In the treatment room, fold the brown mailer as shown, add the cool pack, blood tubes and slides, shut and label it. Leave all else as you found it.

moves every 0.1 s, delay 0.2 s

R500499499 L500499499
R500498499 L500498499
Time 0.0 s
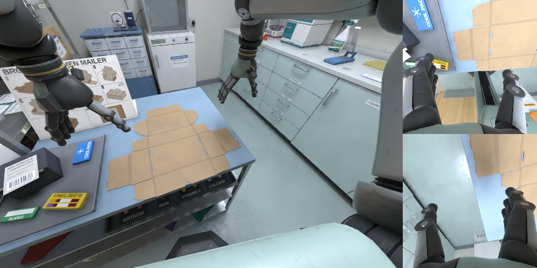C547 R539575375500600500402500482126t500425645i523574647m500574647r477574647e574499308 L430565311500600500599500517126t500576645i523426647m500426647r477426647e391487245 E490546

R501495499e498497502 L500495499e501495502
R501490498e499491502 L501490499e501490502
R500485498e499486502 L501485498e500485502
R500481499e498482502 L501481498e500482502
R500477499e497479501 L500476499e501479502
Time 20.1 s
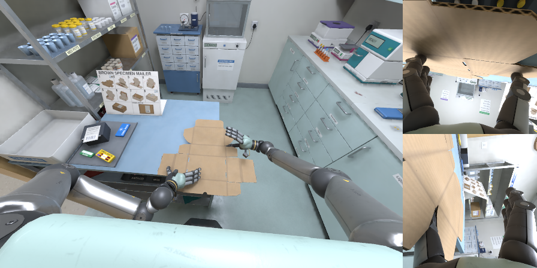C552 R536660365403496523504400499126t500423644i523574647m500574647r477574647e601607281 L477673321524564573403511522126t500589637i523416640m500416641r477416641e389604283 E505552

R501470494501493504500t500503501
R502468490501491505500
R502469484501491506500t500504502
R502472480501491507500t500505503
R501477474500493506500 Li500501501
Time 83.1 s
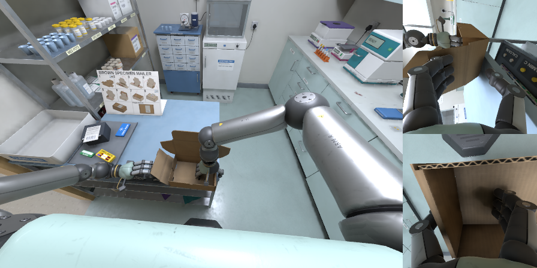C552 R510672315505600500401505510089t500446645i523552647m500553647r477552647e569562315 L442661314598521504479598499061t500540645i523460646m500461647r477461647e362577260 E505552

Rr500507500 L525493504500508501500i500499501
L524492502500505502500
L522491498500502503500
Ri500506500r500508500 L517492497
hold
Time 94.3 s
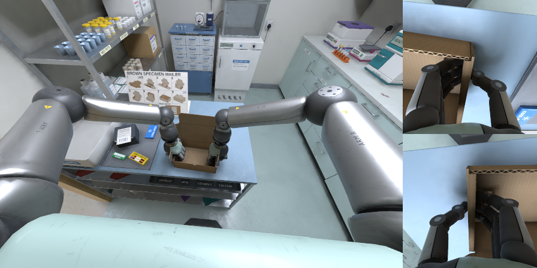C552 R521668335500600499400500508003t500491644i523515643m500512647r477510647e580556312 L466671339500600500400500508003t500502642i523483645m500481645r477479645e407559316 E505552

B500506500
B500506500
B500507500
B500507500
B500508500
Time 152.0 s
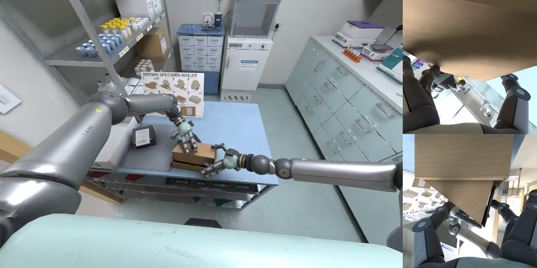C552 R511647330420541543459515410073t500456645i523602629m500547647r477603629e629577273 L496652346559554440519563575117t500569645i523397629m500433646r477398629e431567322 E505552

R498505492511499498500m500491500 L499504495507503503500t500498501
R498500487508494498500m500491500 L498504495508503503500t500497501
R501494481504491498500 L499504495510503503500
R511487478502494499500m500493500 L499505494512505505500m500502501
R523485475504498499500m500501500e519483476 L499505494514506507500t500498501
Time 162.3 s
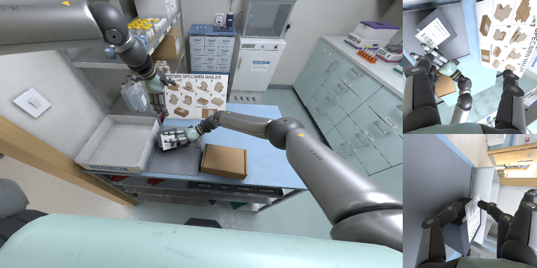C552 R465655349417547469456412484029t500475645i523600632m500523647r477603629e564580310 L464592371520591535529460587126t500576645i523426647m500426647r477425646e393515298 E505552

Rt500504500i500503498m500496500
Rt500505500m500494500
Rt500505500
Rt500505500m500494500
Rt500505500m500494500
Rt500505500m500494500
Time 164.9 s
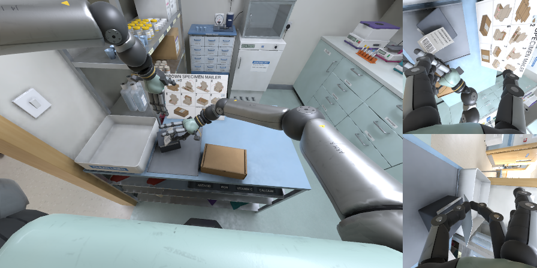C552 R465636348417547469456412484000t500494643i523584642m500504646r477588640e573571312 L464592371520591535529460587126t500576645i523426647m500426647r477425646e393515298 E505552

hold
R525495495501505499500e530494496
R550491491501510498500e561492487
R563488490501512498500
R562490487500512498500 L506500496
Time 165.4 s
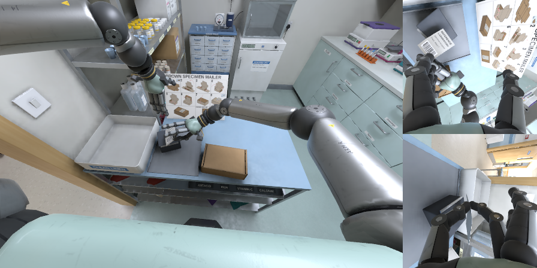C552 R468636347417548471455412485000t500494643i523578645m500504646r477586642e578570310 L464592371520591535529460587126t500576645i523426647m500426647r477425646e393515298 E505552

R558493486500511498500 L518510488502501501500
R554497484500510499500 L532520479504501502500
R551501481500510499500 L540524475504501503500
R549504478500509500500e542497461 L542524475504502502500
R547508476500508500500e536496462 L544522479504502502500
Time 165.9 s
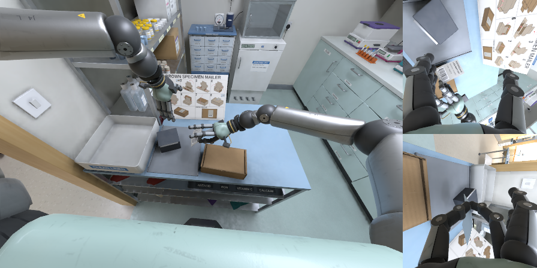C552 R499632342415551490449414494000t500494643i523578645m500504646r477586642e613567295 L471597367519591537530458586126t500576645i523426647m500426647r477425646e395515301 E505552

R544511474500508500500 L544521484503501502500
R542512473500507501500 L546520491e548502521
R541513473500507501500 L546517497501500500500
R541513473500507501500 L546516499
R537512475500507501500 L546515500
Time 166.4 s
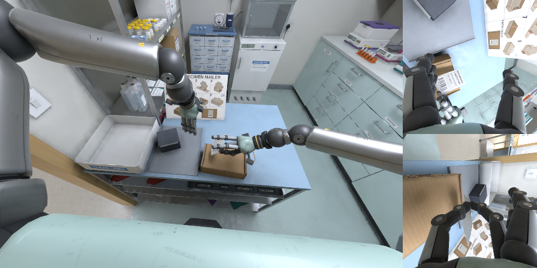C552 R524636330414551504449414502000t500494643i523578645m500504646r477586642e633566272 L495609358517589542534455583126t500576645i523426647m500426647r477425646e416516312 E505552

R523507484 L546515502
L546515502
L545515502e548513504
L545516502
R499499499 L546515501
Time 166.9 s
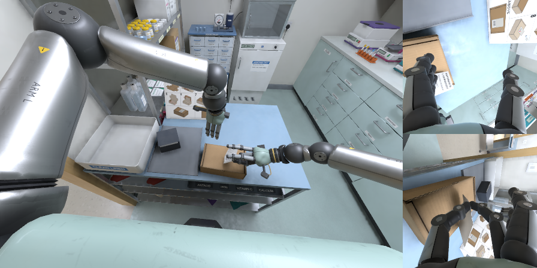C552 R539642320414550513451413507000t500494643i523578645m500504646r477586642e640565256 L523619359517589542534455583126t500576645i523426647m500426647r477425646e441522319 E505552

L544513500
L526507499
L508502499
hold
hold
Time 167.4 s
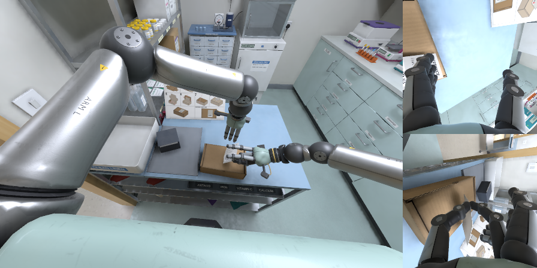C552 R539642320414550512451413507000t500494643i523578645m500504646r477586642e639565256 L543626359516589542534455583126t500576645i523426647m500426647r477425646e463530318 E505552

hold
hold
R500500499 L499499498
R498500499
L497498499
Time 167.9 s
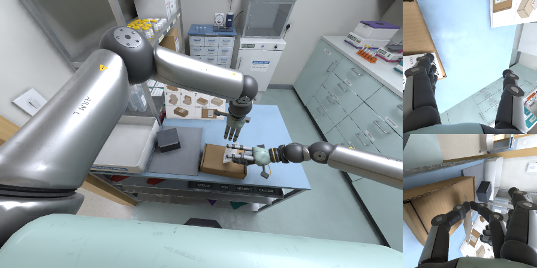C552 R539641320414550512451413507000t500494643i523578645m500504646r477586642e640565256 L543626359517589542534455583126t500576645i523426647m500426647r477425646e463530318 E505552

hold
hold
hold
R500505497499497500500t500520488i500499501m500464474 L500504496
R500511496497495500500t500514493m500471482 L501509493
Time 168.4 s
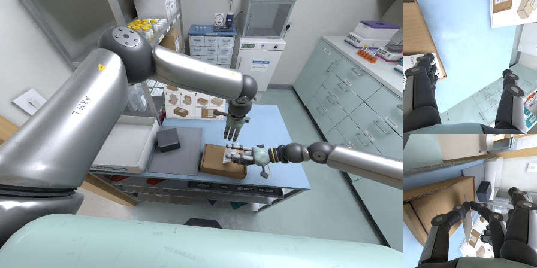C552 R539642320414550512451413507000t500494643i523578645m500504646r477586642e640566256 L543626359517589542534455583126t500576645i523426647m500426647r477425646e463530318 E505552

R500513497497496500500t500511495m500476486 L502512493
R499510498499498500500t500509496m500479489 L502511494
R499509498t500508497m500482491 L501510493
R499507498t500507497m500484492 L501509493
R499504499t500506497m500485492 L500506495
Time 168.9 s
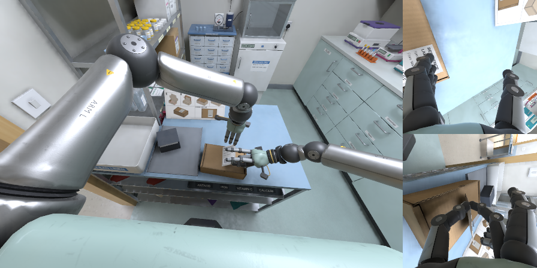C552 R539647319414550506451413507000t500493644i523577646m500505647r477586642e638567259 L544631356517589542534455583126t500576645i523426647m500426647r477425646e465532318 E505552

Rt500505498i500501500m500486493
Rm500487494
Rt500505498
Rm500488494
hold
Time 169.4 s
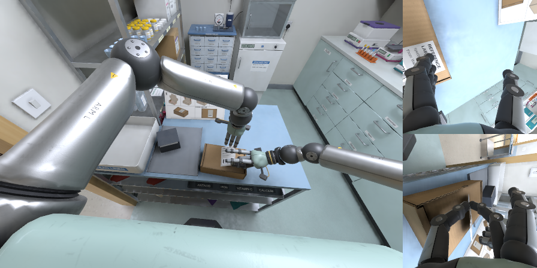C552 R539649319414550506451413507000t500492644i523578645m500505647r477586642e638569260 L544633355517589542534455583126t500576645i523426647m500426647r477425646e466534319 E505552

R498499499i500500499
hold
R498498499t500504498 L498498499
hold
hold
Rm500489495
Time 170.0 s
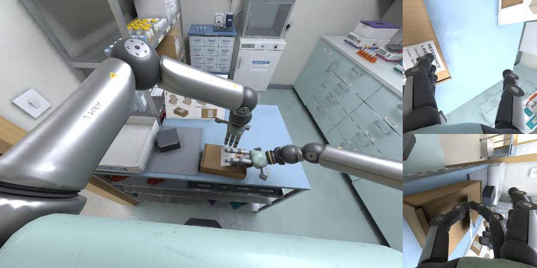C552 R539649319414550506451413507000t500491644i523578645m500505647r477586642e638569260 L544633355517589542534455583126t500576645i523426647m500426647r477425646e465534319 E505552

Rt500502499m500495497 L499505499
Rt500501500m500500501 L499515499
R499499500t500499500m500501500 L499523499
Rm500501500 L499525499e508514500
R499499500t500498500m500501499 L499521499e507513500
R499499500t500498500i500501499m500502499r500501499 L498513499
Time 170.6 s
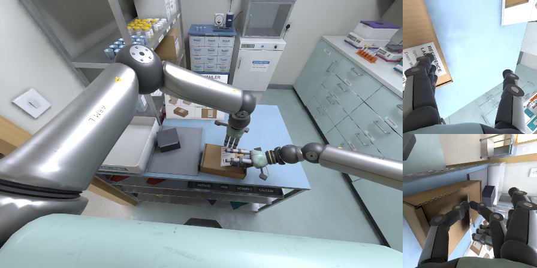C552 R539649319414550506450413507000t500491644i523578645m500506647r477586642e638569260 L544637355517589542534455583126t500576645i523426647m500426647r477425646e466538319 E505552

R499499500t500494500i500503499m500505500r500502499 L498508499
Rt500489500i500511494m500510500r500509494 L498507499
R499499500t500488500i500518490r500510493 L499506498
Rt500489500i500515491m500506500
Rt500492500i500511493
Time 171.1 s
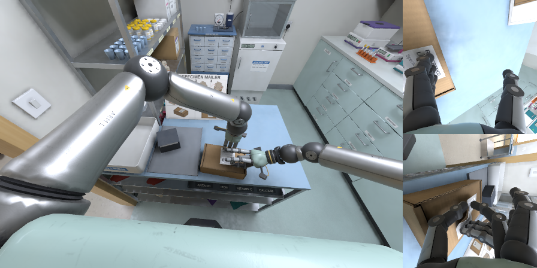C552 R539649320414550506450413507007t500486645i523581643m500510647r477589640e638569260 L544646355517589542534455583126t500576645i523426647m500426647r477426646e468542320 E505552

Ri500509493r500504497 Lm500498499
Rt500498500
Rt500500501i500505496r500504497 Lr500499500
Rt500502500r500504496
Rt500503500r500504496 Li500499499m500497499
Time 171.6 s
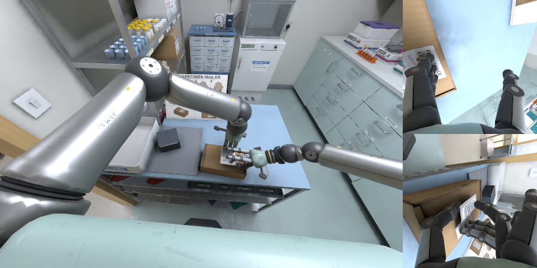C552 R539649320414550506451413507023t500475645i523600631m500516647r477595635e638569261 L544647355517590541534456583126t500576645i523426647m500427647r477427647e468543320 E505552

Rt500503500
Rt500504500r500503498
R499499499 L499504499
R499499498t500503500 L499506499i500500501
R499499497r500505496 Lr500499500
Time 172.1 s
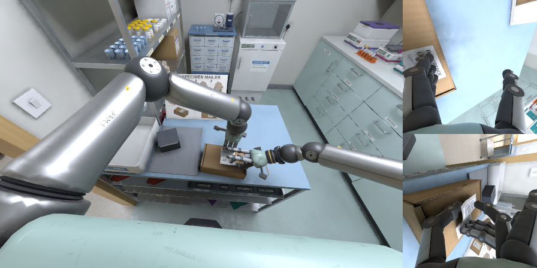C552 R539649320414550506450413507021t500477645i523602629m500516647r477596635e638569261 L544647355517590540534456583126t500576645i523426646m500426647r477426647e468543320 E505552

R498499496t500502500
R498499495 L499506498i500501500
R498499494
R498499493 L499506498
R498499492 Li500501500
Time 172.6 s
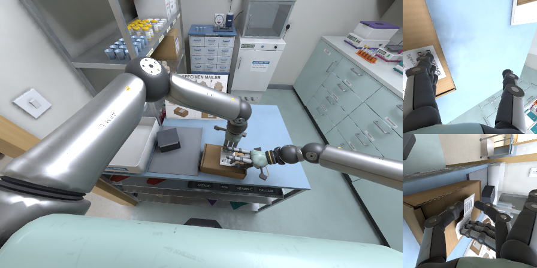C552 R539649319414550506450413507019t500480645i523602629m500516647r477601630e638569260 L544647356517590540534457584126t500576645i523425647m500426647r477426647e468543320 E505552

R499499492
R499500493t500503499 Lm500501500r500501500
R498500493
R498499492 Li500502501m500503501
R498499491 Lr500503501
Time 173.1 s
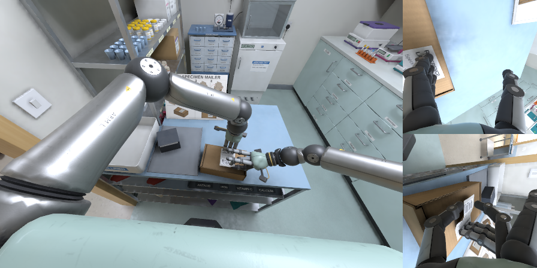C552 R538648318414550507450413506019t500479646i523602629m500516647r477601630e639569259 L544647355517591539534458584126t500576645i523425646m500423646r477424646e468543320 E505552

R498499490t500503498 Lm500504501r500504501
R499499486 Lm500504502r500505502
R500499483t500504498e503496494 Li500504502m500505502
R500499487t500502499 Li500505502r500505502
Rt500500501 Li500506502m500504502r500506502
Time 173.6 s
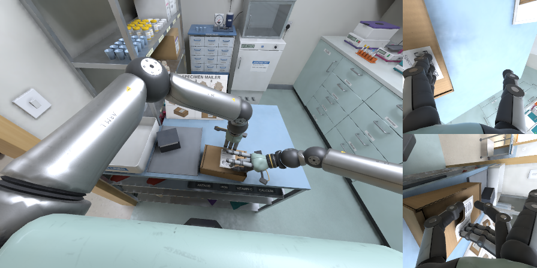C552 R538648314414550506451413506018t500480645i523602629m500516647r477601630e639568257 L545647355516591538534458584126t500576645i523423645m500424645r477423645e468543320 E505552

Rt500500501 Lm500504502r500505502
Li500505502r500505502
R500500500 Li500504502r500504502
hold
Li500502501m500505502r500503502
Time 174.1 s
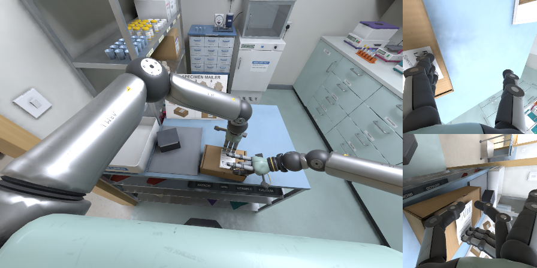C552 R538648311414550506450413507016t500482645i523602629m500516647r477601630e640567256 L545647355516591539534458584126t500576645i523427647m500425646r477427646e468543320 E505552

R500500500 Lm500505502
Li500501501m500505502
hold
R499500500 Lr500503501
Li500501500
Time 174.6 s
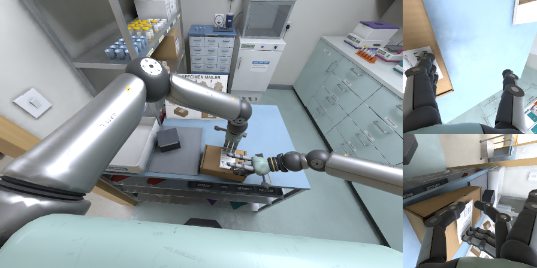C552 R539648311414550506450413507016t500482645i523602629m500516647r477601630e640567256 L545647355517591539534458584126t500576645i523427647m500427647r477427647e468543320 E505552

hold
R509496497t500496500m500504500 L500505500505501501500m500501500
R525491492t500493500m500507500 L502504499506502504500i500500499r500503501
R536486489t500490500m500510500 L501503499505502501500m500500499e500512501
R539484489t500488500m500512500 L497504500501501493500i500498499m500497499
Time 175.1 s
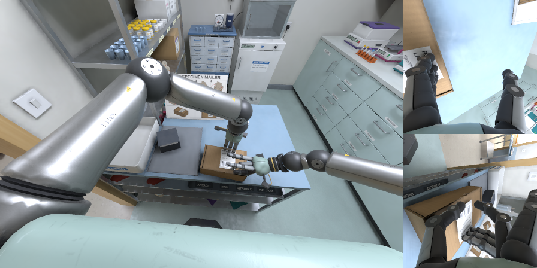C552 R540648311414550506450413507017t500482645i523602629m500516647r477601630e641567255 L545647355516591539534458584126t500576645i523428647m500429648r477426647e469543320 E505552

R536484491t500487500m500512500 L495500501500500490500r500502501
R535483493t500487500m500513500 L495493500r500502500
R537482493t500487500m500512500 L495491486502500498500r500499499
R538482492t500487500m500513500 L494492465r500498499
R538482492t500487500m500512500 L493500463r500497499
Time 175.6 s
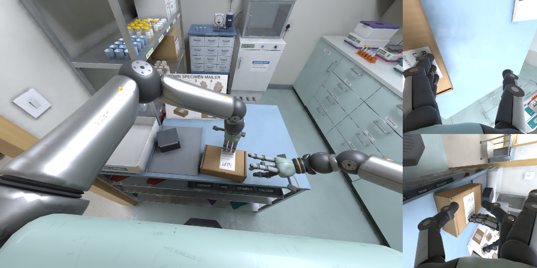C552 R560640306414550506450413507047t500467645i523602629m500532647r477601630e645559238 L544646355522590539533456584126t500576645i523426646m500426647r477428648e463545321 E505552

R536482492t500487500m500512500 L495509480
R526486496t500487500m500512500 L498511495
R511494499t500487500m500512500 L500505500501500502500
Rt500486500m500512500 L501503500503500505500
Rt500487500m500512500 L502502499505500508500
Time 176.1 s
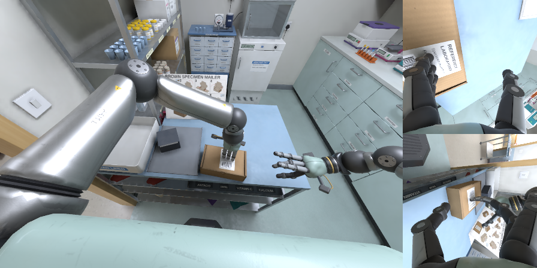C552 R579632303414550507450413507079t500451645i523602629m500548647r477601630e646555228 L542647344522589540533455583126t500576645i523426646m500426647r477426647e461545322 E505552

Rt500488500m500512500 L502498498504500507500
Rt500487499m500512499 L500492498503500504500
Rt500489499m500510499 L496490489
L493493473
Rt500496500 L493501471
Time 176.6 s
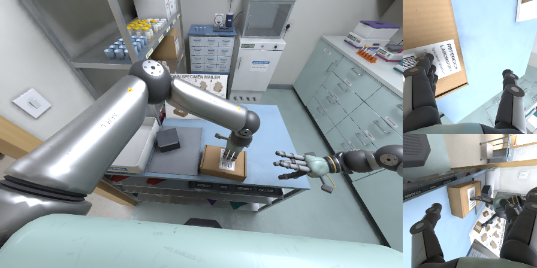C552 R580631303413550506451413507118t500432645i523602629m500568647r477601630e645555228 L543646343513589543538456581126t500576645i523426646m500426647r477426647e469544319 E505552

L497509484
L499511496500500499500
L499506500499500498500
L497504500498500495500
L495503501497500491500e476501507
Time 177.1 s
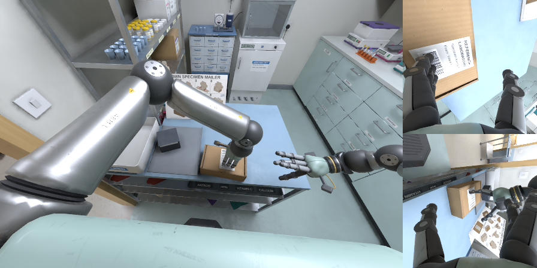C552 R580631303414550506450413507126t500424645i523602629m500574646r477601630e646555228 L541647334513589544537455581126t500576645i523426646m500426647r477426646e470544319 E505552

L495498501498500491500
L496490501
L494477502
L488466505
L481461508
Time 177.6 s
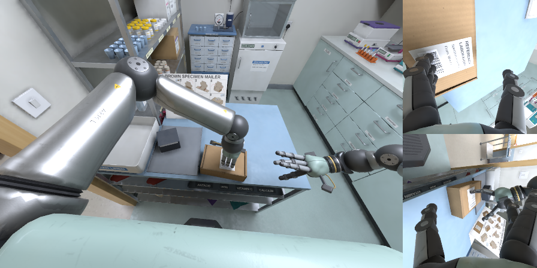C552 R580631303414550506450413507126t500424645i523602629m500574646r477601630e646555228 L540646334522589539533455583126t500576645i523426646m500426647r477426646e461543322 E505552

L476461510500499499500
R498499499500500500500 L468463512
L461468514499500500500
L456472514e452482495
L454474514e452484492
